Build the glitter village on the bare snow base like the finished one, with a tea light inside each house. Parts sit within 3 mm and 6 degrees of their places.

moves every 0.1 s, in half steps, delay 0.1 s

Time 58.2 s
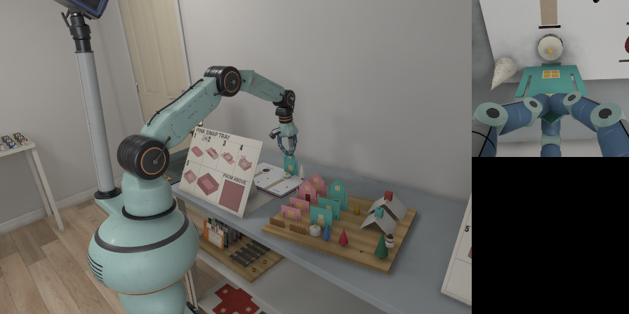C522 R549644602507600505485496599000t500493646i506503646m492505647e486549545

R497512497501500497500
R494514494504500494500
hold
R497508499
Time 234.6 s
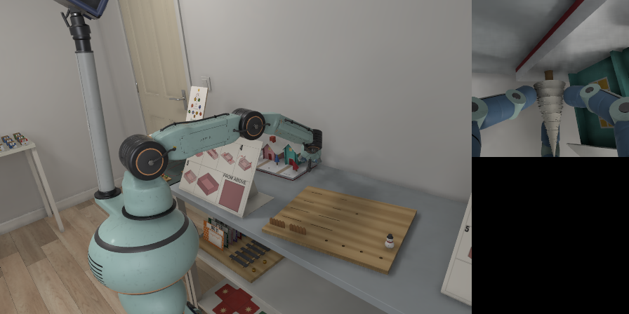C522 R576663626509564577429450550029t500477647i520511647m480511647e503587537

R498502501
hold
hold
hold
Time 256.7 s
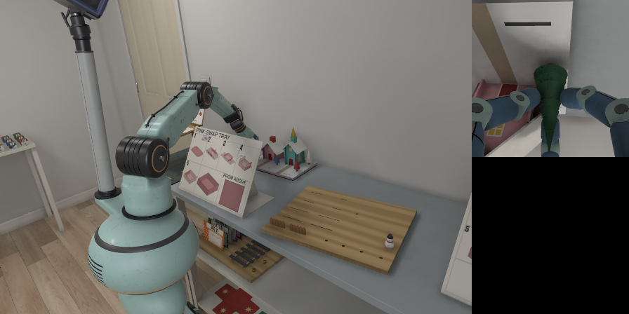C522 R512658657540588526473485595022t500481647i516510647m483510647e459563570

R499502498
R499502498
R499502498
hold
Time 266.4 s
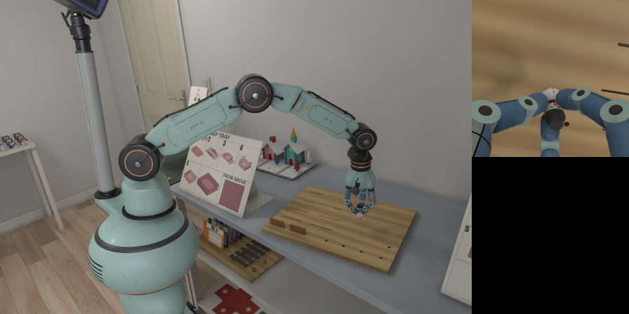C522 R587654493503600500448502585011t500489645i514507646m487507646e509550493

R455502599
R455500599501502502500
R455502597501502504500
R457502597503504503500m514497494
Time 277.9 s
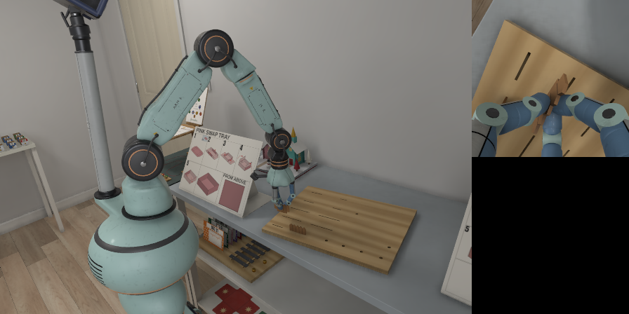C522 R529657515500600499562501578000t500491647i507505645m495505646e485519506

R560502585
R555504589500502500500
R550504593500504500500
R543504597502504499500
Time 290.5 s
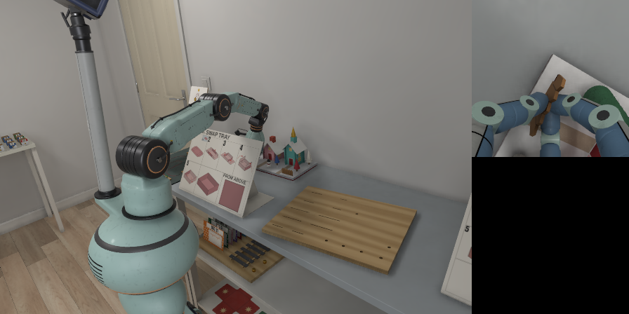C522 R508662644482597515569502572000t500490646i505504646m494504646e474577564

R499506503
hold
hold
hold
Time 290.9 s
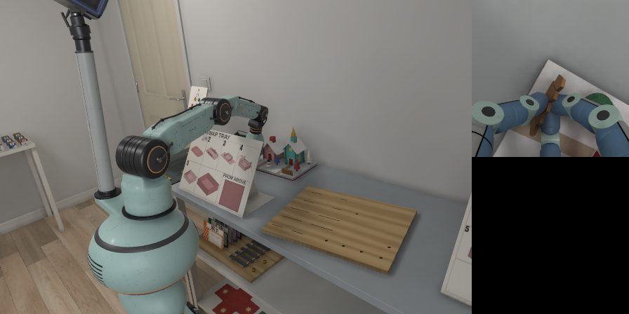C522 R508664645482597515569502572000t500490646i505504646m494504646e474580565

R502502499
hold
hold
R501500502
R501504502
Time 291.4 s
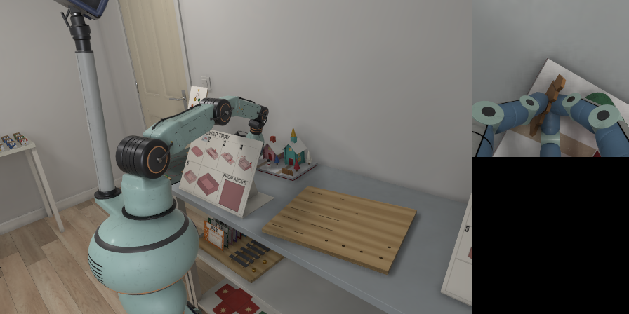C522 R508664645482597515569502572000t500490646i505504646m494504646e474580565

R500508500
R500510500
R500512500
R500510500
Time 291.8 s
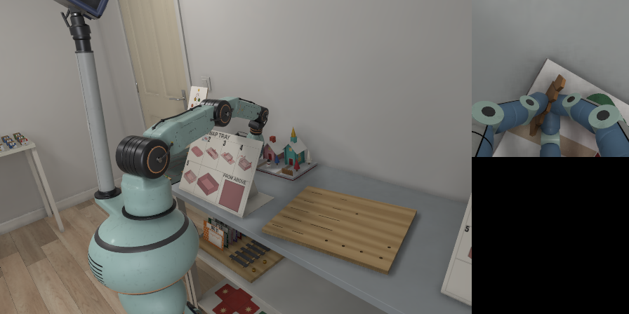C522 R508666645482597515569502572000t500490646i505504646m494504646e474581565

R500506500
hold
hold
hold
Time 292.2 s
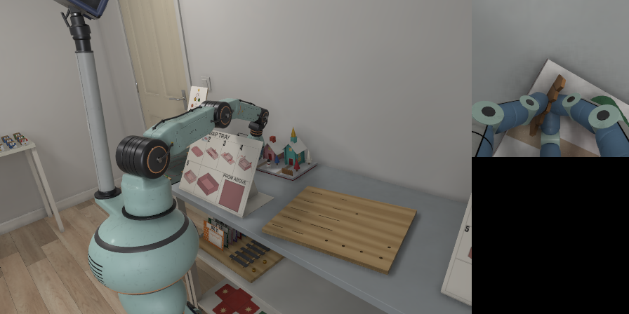C522 R508667645482597515569502572000t500490646i505504646m494504646e474583565

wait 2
Rt500507497i491494495m508495495
R500502500t500502499i498499499m502499499
Rt500499500i501501500m499501500
Rt500497500i503502500m497502500
Rt500494500i508504500m494503500
R500498500t500480499i518509500m484509500
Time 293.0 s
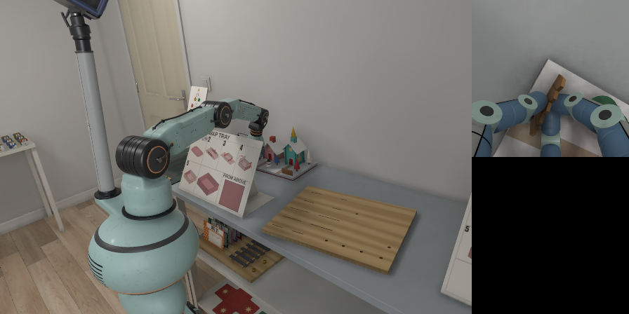C522 R508667645482597515569502572004t500487647i507505647m492505647e474583565

R500486500t500471500i527514500m475514500
R499472498i524513500m477513500
R496462495
R490452491t500497500
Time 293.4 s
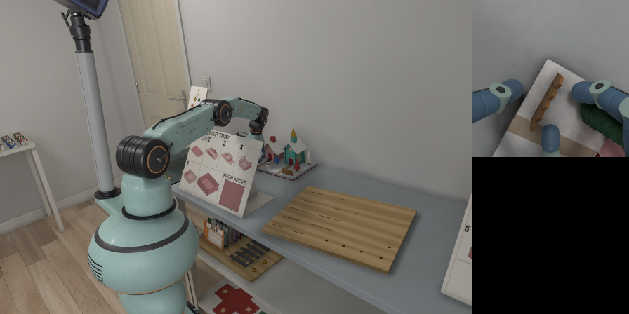C522 R508665645482597515569501572057t500460647i531517647m470517647e474580565

R479440488497500499500
R467424490497500497500
R460420492494500494500
R456418494493500492500m499500500
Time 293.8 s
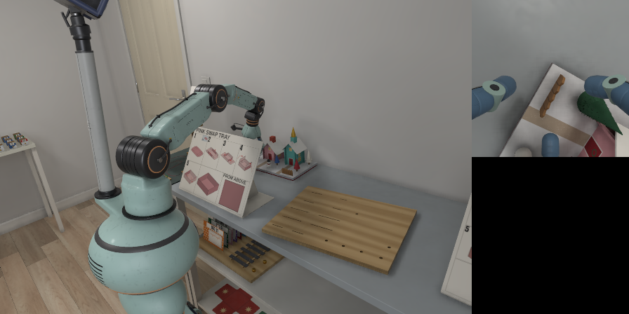C522 R504652643483598514569501572069t500457647i537521647m463521647e472564563

R454420496493500492500
R454422496494500494500
R461434496492500494500
R472450497
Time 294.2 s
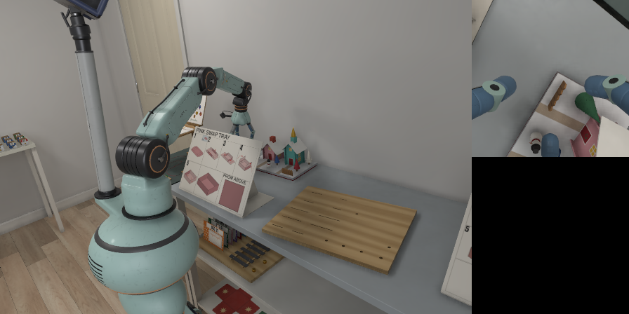C522 R494634642489599510570500572070t500457647i537521647m463521647e464548561

R485472499497500499500
hold
hold
hold
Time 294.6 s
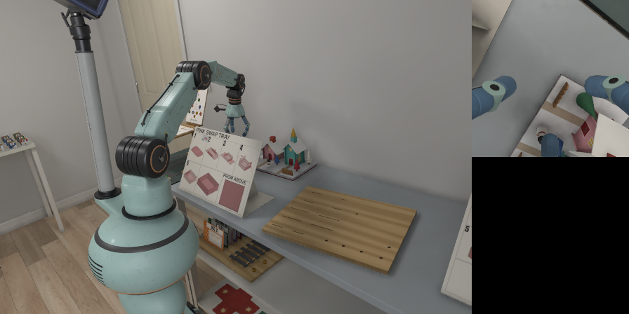C522 R490627641491599508570501572070t500457647i537521647m463521647e460544560

hold
hold
hold
hold
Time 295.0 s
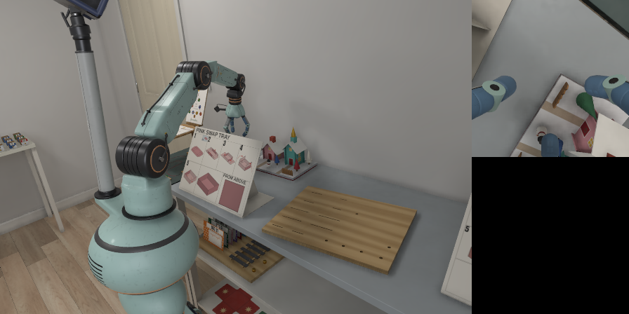C522 R490627641491599508570501572070t500457647i537521647m463521647e460544560

hold
hold
hold
hold
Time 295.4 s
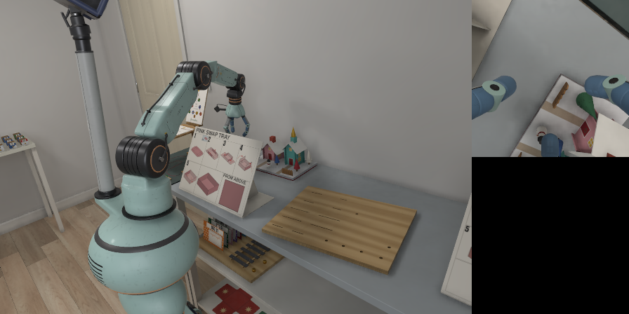C522 R490628641491599508570501572070t500457647i537521647m463521647e461544560

done
